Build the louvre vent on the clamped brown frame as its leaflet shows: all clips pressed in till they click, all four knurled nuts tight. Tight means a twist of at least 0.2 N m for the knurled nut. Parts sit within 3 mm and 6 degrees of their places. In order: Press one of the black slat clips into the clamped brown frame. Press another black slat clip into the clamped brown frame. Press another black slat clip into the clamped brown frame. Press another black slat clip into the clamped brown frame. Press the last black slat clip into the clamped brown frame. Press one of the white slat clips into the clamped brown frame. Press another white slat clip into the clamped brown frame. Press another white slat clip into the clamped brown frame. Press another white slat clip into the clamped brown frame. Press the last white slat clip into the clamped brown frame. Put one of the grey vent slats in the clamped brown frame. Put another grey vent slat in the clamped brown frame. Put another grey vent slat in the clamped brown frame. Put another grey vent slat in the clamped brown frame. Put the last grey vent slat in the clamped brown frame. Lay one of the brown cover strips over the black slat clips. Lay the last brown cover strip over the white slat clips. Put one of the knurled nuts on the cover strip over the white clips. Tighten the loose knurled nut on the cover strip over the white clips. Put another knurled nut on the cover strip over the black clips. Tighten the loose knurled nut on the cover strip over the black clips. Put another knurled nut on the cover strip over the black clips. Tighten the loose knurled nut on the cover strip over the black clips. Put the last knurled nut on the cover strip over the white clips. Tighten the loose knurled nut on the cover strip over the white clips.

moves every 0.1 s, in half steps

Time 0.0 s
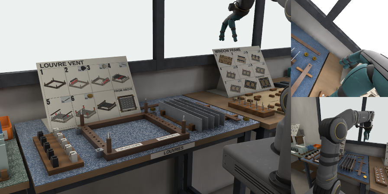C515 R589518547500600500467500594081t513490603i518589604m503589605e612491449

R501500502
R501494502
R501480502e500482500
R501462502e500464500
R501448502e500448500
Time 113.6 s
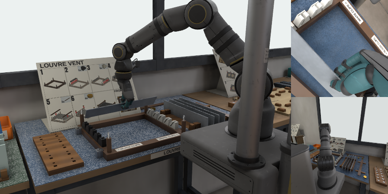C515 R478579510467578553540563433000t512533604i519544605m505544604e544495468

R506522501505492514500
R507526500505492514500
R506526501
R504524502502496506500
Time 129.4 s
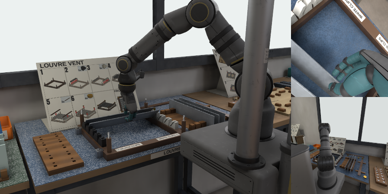C515 R482587504469576558536565433013t512527604i520552605m505553605e545493466

R529430497483534504500
R547436519476548507500
R567452539470558509500
R586470553465564509500
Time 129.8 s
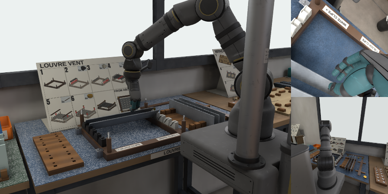C515 R489577505479581555517558420013t512527604i520552605m505553605e553489466

R602484561463566510500
R610490566463568510500
R612494569465568509500
R611496567465568509500e532496522
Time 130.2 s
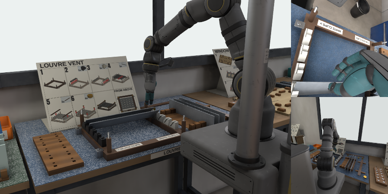C515 R506575514493590542481540410013t512527604i520552605m505553605e561486470

R610500566465568509500e525500526
R611504567465568509500
R616508571465568509500
R619516572465566509500
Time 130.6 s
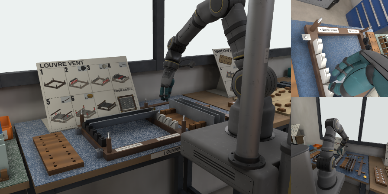C515 R525576525501597524445521419013t512527604i520552605m505553605e565487475

R619520572465566509500
R608524562468562510500
R589524553472554509500
R564526537480538506500
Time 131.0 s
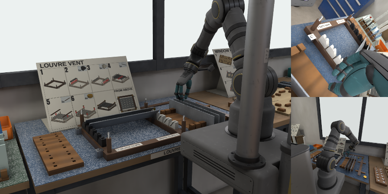C515 R543579535501600505419504441013t512527604i520552605m505553605e569491485

R539530522
R519528511496508501500
hold
hold
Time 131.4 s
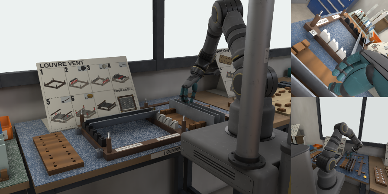C515 R547584537500600500414500448013t512527604i520552605m505553605e569493489

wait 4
R498500501
hold
hold
R501512502
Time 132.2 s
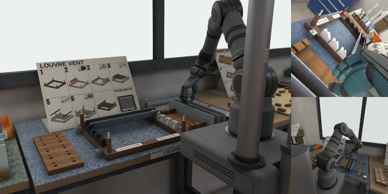C515 R547584537500600500414500448013t512527604i520552605m505553605e569494489

R502524503
R502536503
R503540505
R502538503
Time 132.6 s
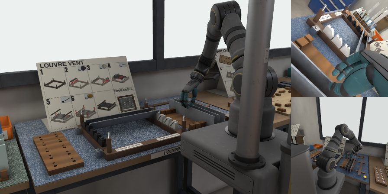C515 R548590538500600500414500448013t512527604i520552605m505553605e569496492

R502534503t500502500i500498500m500497500e490516514
R501522502t500505500i500496500m500495500
Ri500496500
Rt500504500i500496500m500495500
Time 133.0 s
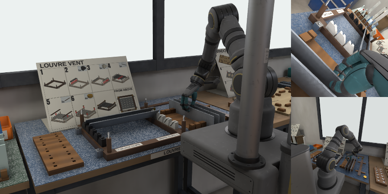C515 R548593538500600500414500448005t512531604i520548605m505548605e568498494

Rt500504500i500496500m500495500
Rt500504500i500495500m500495500
R500498500t501500500i500495500m500499500
R500488500t501504499i500499500m500498499
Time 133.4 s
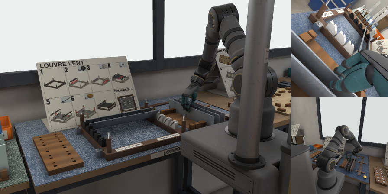C515 R548593538500600500414500448001t513531605i520544606m505545606e568498494

R500474500t501509496i499498498m500497497
R500454500t501514495i498497498m500495497
R501434502i499496497
R501408502t501511496i499495498m499494497
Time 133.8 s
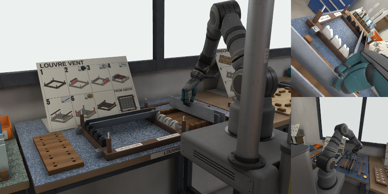C515 R548586538500600500414500448000t513534604i520546605m506545605e568495491

R499388498500498500500
R482394483506486498500
R459418465515470497500
R436452444523452494500
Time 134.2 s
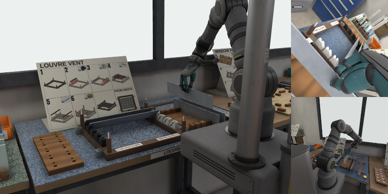C515 R544570535501600505420504441000t513534604i520546605m505545605e570489483

R420478431527442494500
R412494424530436491500
R410500424530434491500
R410500424533432492500
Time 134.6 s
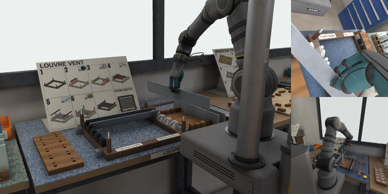C515 R530569524501597522446519418000t513534604i520546605m505545605e569485473

R410500424533432492500
R411500422532432493500
R411502422532432493500
R411502422532432493500
